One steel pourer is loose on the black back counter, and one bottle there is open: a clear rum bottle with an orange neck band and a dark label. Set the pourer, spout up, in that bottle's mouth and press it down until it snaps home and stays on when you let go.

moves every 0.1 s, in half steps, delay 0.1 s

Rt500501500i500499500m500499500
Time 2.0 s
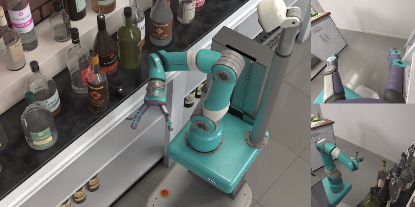C553 R498858488489535407403516517106t500437622i510562623m490562623e558812513

R498502504504502506500t500509500i500491500m500491500
R494504510509508514500t500512500i500488500m500488500
R489508520519514525500t500511499i500489499m500489499
R481512531532518539500t500508499i500490499m500490499
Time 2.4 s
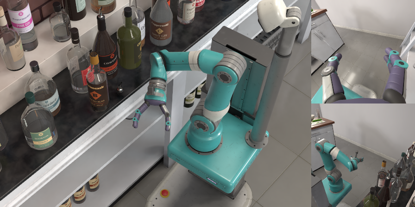C553 R497859489484538409403509521092t500446623i510552624m490552624e560812512

R478516539544518546500t500506500i500489500m500489500
R478518543552516546500t500506500i500488500m500488500
R478518547556512542500t500506500i500488500m500488500
R478518549558508540500t500507500i500488500m500488500
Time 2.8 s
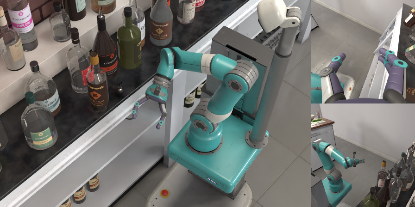C553 R493863498460555427409471529071t500454622i510539623m490539623e568815506

R480518553560504536500t500508500i500495500m500495500
R482520555563502529500t500509500i500495500m500495500
R484520559565498523500t500509500
R485522561567494519500t500501500i500499500m500499500
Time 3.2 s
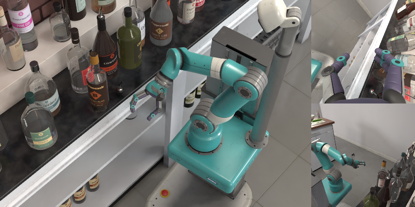C553 R488867509444569455419442511053t500464622i510531623m490531623e576818502

R485524565569490515500t500506499i500492499m500492499
R485528567568488509500t500504500i500499500m500499500
R485530567568486505500t500508499i500494499m500494499
R485532567568482499500t500501500i500502500m500502500
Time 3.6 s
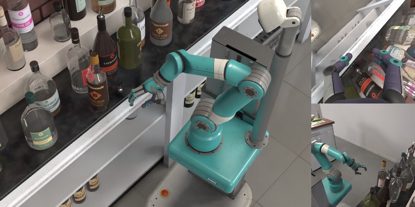C553 R485872523439578485426437476043t500469622i510527623m490527623e579819504

R485532565566478495500
R485534563566476489500
R485534561564474487500
R486534559561470483500
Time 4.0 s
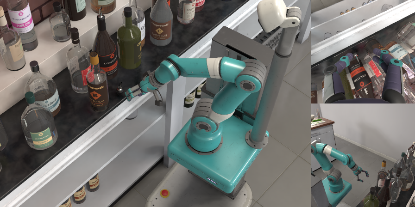C553 R482879536442581512431460440044t500470622i510528623m490528623e576817509

R488532553553472482500
R490528544545476482500
R493520532533482487500
R497512520522488491500
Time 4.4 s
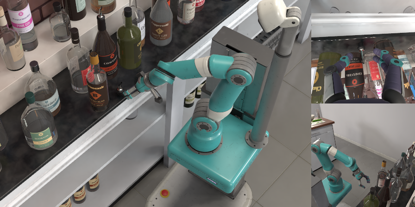C553 R479884547447579530442492419044t500470622i510528623m490528623e569814512

R499506512510494496500
R500502506504498498500
hold
hold
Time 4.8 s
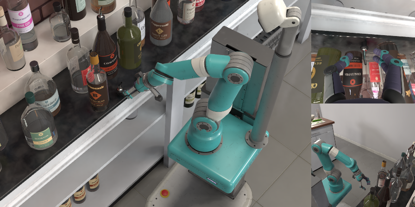C553 R479886549448579533445500416044t500470622i510528623m490528623e566814513

R498502500t500501500i500499500m500499500
R486512507t500503500i500498500m500498500
R473522513500500498500t500511498i500492499m500492499
R463528520t500503500i500498500m500498500
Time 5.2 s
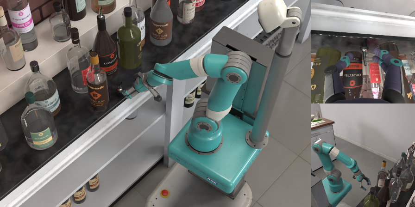C553 R478887550448579534445500416041t500472622i510527623m490527623e564813513

R461530524498498498500t500511498i500491499m500491499
R467528521t500497501i500501501m500501501
R473522517
R481514513
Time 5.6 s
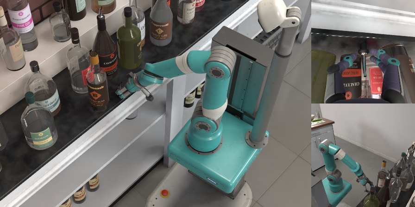C553 R470893554449580532446500416030t500478621i510522623m490522623e552812517

R488510508
hold
hold
hold
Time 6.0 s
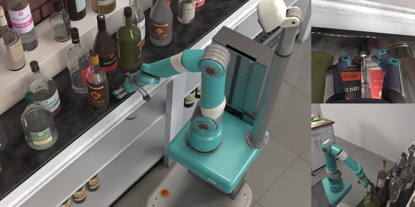C553 R468895555449580532446500416036t500474622i510525623m490525623e547811519

Rt500504500i500495500m500495500
R498498500t500505500
Ri500495500m500495500
Rt500505500i500495500m500495500
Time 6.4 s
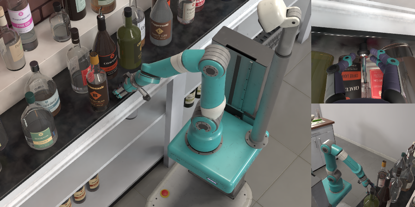C553 R468894555449580532446500416029t500477622i510521623m490521623e548811518

Rt500505500i500495500m500495500
Rt500499500i500499500m500495500
Rt500499500m500497500
R500500500500500498500t500506498i500495498m500496498
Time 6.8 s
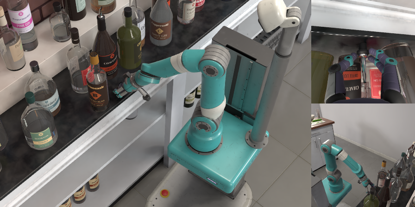C553 R468894555449580532446500416025t500478622i510519624m490517624e548811519

Rt500512497i500492498m500495498
Rt500511497
Rt500510497i500491498m500494498
Ri500490497
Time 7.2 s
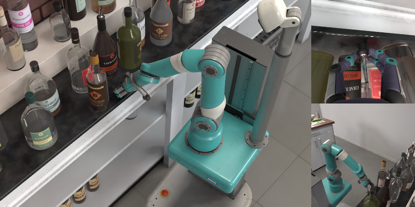C553 R468894555450580532446500416022t500481622i510519624m490516623e547811519

R500498500
R504484500504500502500t500510497i500489496
R506460500508498502500t500511496i500488496
R512426500510498504500i500487496m500494499
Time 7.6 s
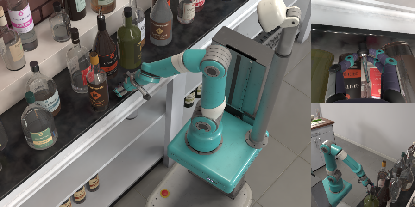C553 R468892555449579534446501416020t500482622i510519624m490514622e549811518

R514398499512496505500t500512496m500494498
R512382498512496507500
R510380494510494510500t500512496i500486495m500493498
R506380492508492512500i500485495
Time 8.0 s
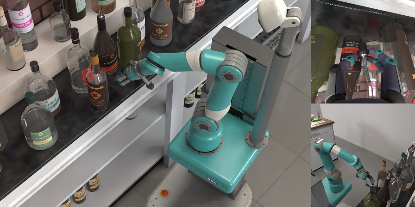C553 R471871555445574538448506415020t500482622i510519624m490514623e561813514

R502378490506492512500
R496380488505490514500m500493497
R489382486505488516500
R483384483505486516500
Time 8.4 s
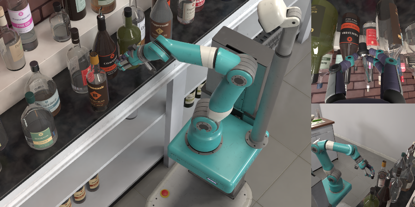C553 R471846553436567537454505411020t500482622i510518624m490514623e569815512

R477388477503484516500
R465396473501480518500
R453406470499478516500
R445430466497476512500
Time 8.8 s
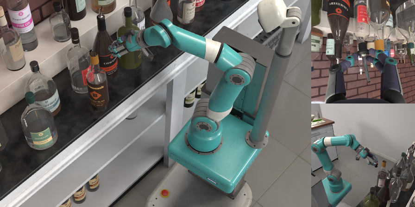C553 R465824547425559530465502407020t500482622i510518624m490514623e567814512

R441456466494478508500
R451480474494484506500
R467494483496490504500
R486500491498494502500
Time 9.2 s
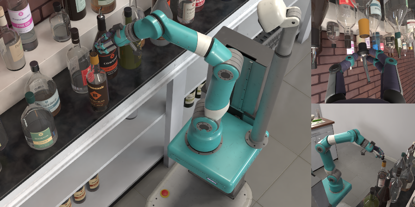C553 R454816541419556518477497403020t500482622i510518624m490514623e558812515

hold
hold
hold
R494512504496498504500
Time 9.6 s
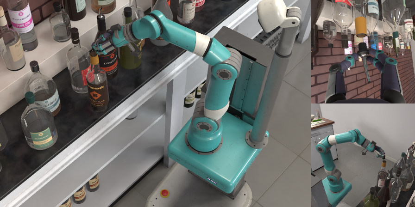C553 R453816540418555516479496402020t500482622i510518624m490514623e557812516

R490520506494496508500
R490524506494496508500
R494520504
R498514502
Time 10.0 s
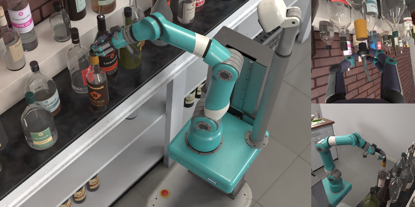C553 R452819541416552512481492402020t500482622i510518624m490514623e558812515

R500508500
R500504500
hold
hold
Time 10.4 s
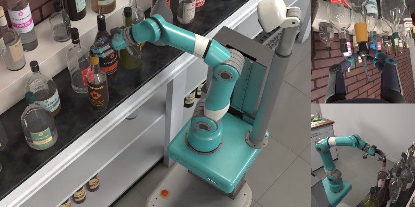C553 R452821542415552512481492402020t500482622i510518624m490514623e559812515

hold
R500502498498500500500
R500504498498500498500
R500504498496500490500
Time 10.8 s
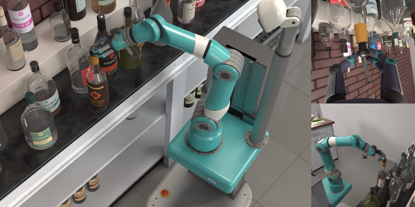C553 R451821541415552512481492402020t500482622i510518624m490514623e559812515

R496500500493500478500
R492500502493500470500
R490502502493502470500
R490504500493502474500
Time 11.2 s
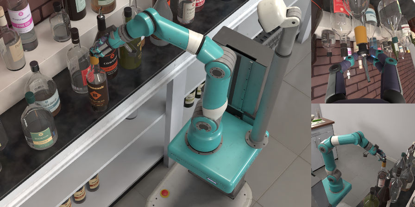C553 R451822542425565509480490403020t500482622i510518624m490514623e552812517

R492504500495500480500
R494506500497500486500
R496508500498500490500
R498510500
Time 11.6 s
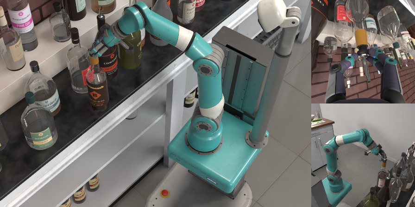C553 R450823542434575508478490403020t500482622i510518624m490514623e543812520

R498512500
Ri500485494m500494498
R500504498
hold
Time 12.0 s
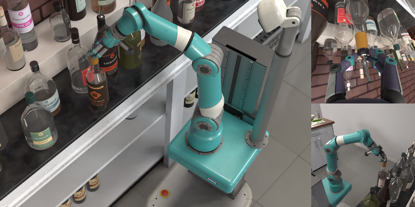C553 R449825542435575507478490403020t500482622i510518624m490514623e542812520

hold
hold
R498504500t500519492i500479491m500488496
R498508500t500526487i500474488m500483493
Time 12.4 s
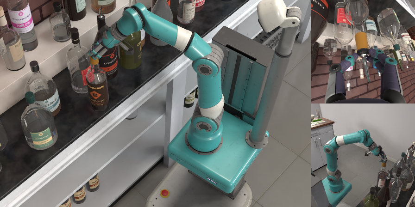C553 R449825542435575507478490403019t500482622i510518623m490514623e543812520

R498512500
R496518500t500526486i500474487m500482492
R492522500t500526487
R490526500t500526486i500476490m500480490
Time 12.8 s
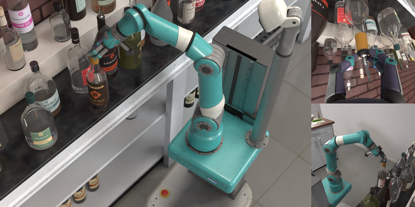C553 R449826542434574507478490403018t500483621i510518623m490514623e543812520

R490528500
R490528498
hold
hold
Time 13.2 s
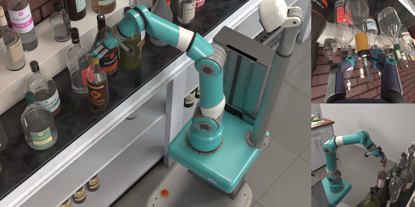C553 R450826542433574507478489403018t500484620i510518623m490515622e544812520

hold
R494514500
R498502500
R498500500
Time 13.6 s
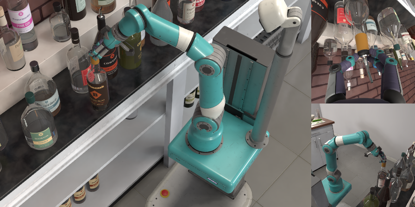C553 R450826542434574507478489403018t500484620i510519623m490515622e544812520

hold
hold
hold
Rt500519492i500481493m500484494
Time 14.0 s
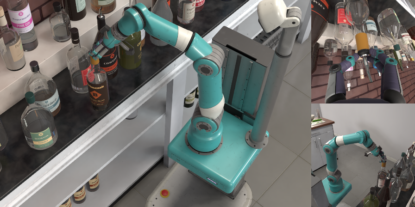C553 R450826542434575507478490403018t500484620i510519623m490515622e543812520

R500502500t500507498i500493498m500494498
R502502500t500499500i500501500m500501500
R506502498502500500500t500498500i500502500m500503500
R518496493504500500500t500497500i500503500m500504500
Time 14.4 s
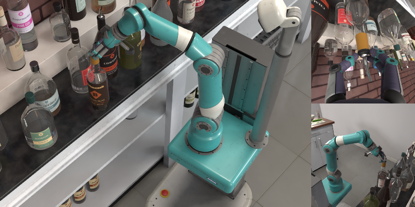C553 R450825542434575507478490403021t500483621i510521624m490515623e543812520

R532488491506500502500t500496500i500503500m500505500
R552478488510500504500t500487501i500511500m500517501
R565472483512502505500t500482501i500515499m500520500
R567472483512502505500m500516500
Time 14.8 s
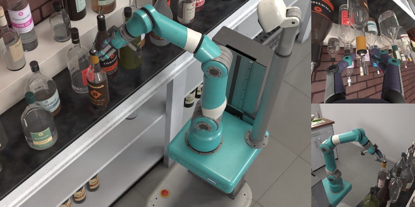C553 R458822540433573511478495403038t500474622i510528624m490525623e550811518

R561474483510500506500
R546480488506500504500t500496500i500503500
R530488493504500502500
R514496497
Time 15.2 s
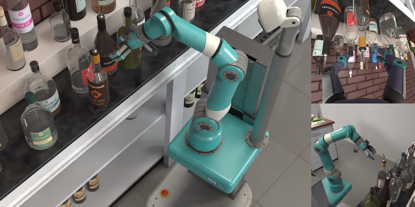C553 R469817537430570516477500403061t500462622i510537623m490537623e562813515

hold
hold
hold
hold
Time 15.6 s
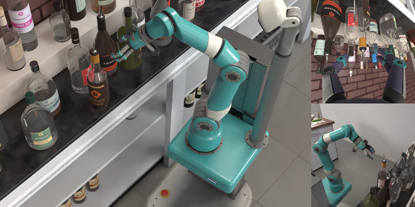C553 R470817537430570517477500403061t500462622i510538623m490537623e564813514

hold
hold
hold
hold
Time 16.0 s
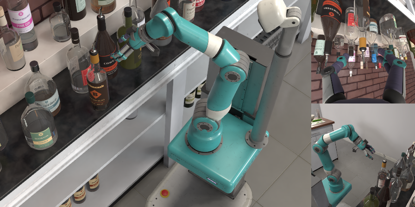C553 R470817537430570517477500403061t500462622i510538623m490537623e563813514

hold
hold
hold
hold
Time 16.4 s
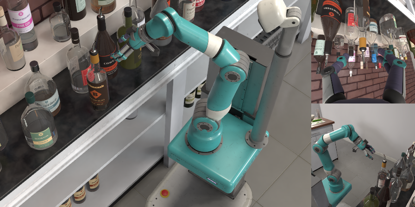C553 R470817537430570517477500403061t500462622i510538623m490537623e563813514

hold
hold
hold
hold
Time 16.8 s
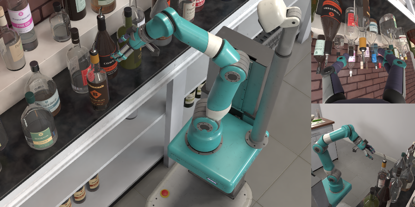C553 R470817537430570517477500403061t500462622i510538623m490537623e563813514

hold
hold
hold
hold
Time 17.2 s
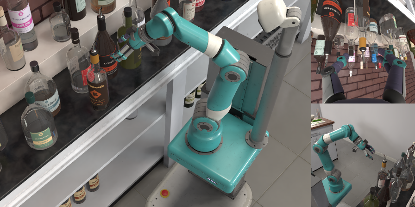C553 R470817537430570517477500403061t500462622i510538623m490537623e563813514

done
